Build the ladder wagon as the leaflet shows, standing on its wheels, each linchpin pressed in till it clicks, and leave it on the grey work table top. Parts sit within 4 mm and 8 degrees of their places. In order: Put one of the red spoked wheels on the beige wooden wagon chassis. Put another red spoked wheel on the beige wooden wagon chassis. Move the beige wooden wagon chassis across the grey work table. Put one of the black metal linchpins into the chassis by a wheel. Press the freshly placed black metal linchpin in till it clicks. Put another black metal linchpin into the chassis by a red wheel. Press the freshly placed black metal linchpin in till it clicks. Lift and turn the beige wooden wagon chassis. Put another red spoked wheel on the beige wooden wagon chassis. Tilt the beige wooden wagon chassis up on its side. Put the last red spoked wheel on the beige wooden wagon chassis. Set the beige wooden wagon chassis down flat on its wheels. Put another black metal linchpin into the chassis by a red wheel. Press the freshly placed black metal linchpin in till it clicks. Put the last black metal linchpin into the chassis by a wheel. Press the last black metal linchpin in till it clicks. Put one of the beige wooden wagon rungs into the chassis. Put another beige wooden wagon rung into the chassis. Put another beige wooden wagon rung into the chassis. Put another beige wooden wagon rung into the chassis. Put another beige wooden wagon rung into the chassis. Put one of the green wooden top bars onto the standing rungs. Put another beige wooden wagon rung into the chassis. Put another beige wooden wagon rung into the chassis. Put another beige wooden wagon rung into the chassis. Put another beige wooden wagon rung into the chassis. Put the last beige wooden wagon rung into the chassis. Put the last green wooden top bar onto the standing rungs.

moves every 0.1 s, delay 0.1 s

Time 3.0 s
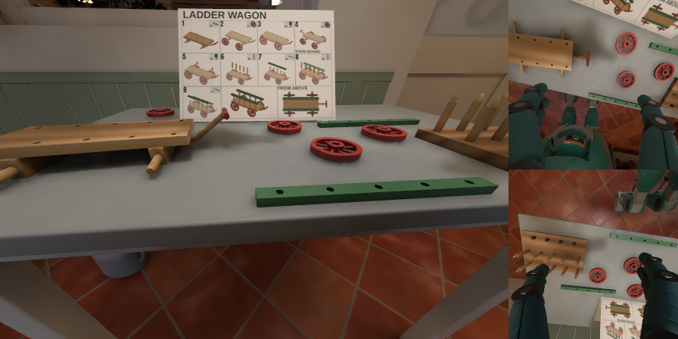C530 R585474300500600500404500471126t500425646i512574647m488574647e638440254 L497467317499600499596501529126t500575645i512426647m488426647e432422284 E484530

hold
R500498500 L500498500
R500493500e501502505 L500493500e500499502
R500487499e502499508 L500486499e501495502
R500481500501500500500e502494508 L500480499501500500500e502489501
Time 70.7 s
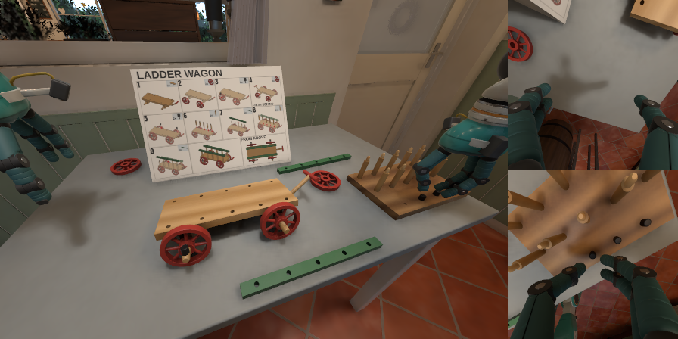C536 R599564321500600500598500480020t500481646i512518647m488518646e627466263 L416545308500600500558500418122t500570645i512431647m488431647e374469248 E497536

R499517501
R500518501
R500514501t500505500i500495500m500496500
R500509500i500494500
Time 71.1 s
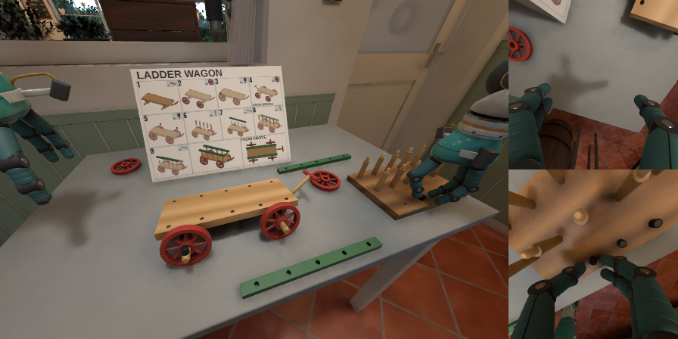C536 R599570321500600500598500480020t500481646i512518647m488518646e625469264 L416545308500600500557500418122t500570645i512431647m488431647e374469248 E497536

R500504500t500506500i500494500m500496500
Rt500505500i500494500m500495500
Rt500506500i500494500
Rt500506500i500494500m500495500
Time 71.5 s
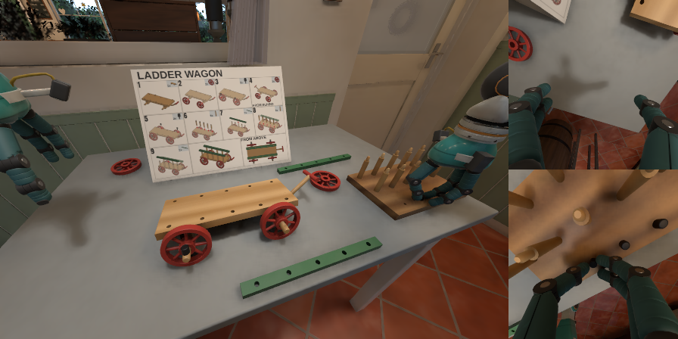C536 R599572322500600500598500480008t500487646i512511647m488512646e625471265 L416545308500600500557500418122t500570645i512431647m488431647e374469248 E497536

R501503499t500501499i500499499m500495500
Rt500500499m500495500
Rm500495500
Rt500507498i500494499m500498499
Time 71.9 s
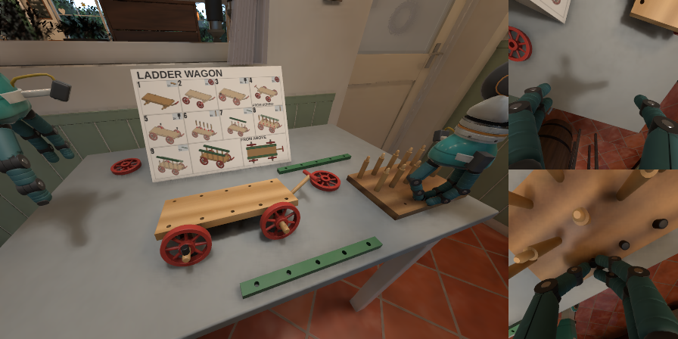C536 R599572322500600500598500480004t500488645i512511647m488507646e625471265 L416545308500600500557500418122t500570645i512431647m488431647e374469248 E497536

Rt500513495i500489496m500495497
R500501499t500518492i500486494m500491494
R500491499t500515493i500486494m500492496
R497480499499499499500i500485494m500495498
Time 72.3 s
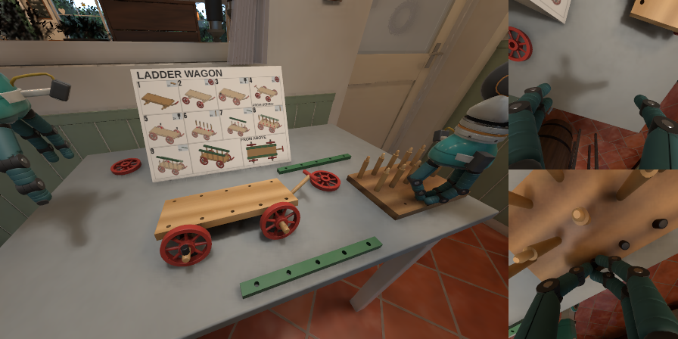C536 R599571322500600500598500481000t500492645i512511647m488501643e625471265 L416545308500600500558500418122t500570645i512431647m488431647e374469248 E497536

R485473497499498499500i500484494
R471474492498496499500i500483493
R460481489497496498500e490489511
R452490488496496498500
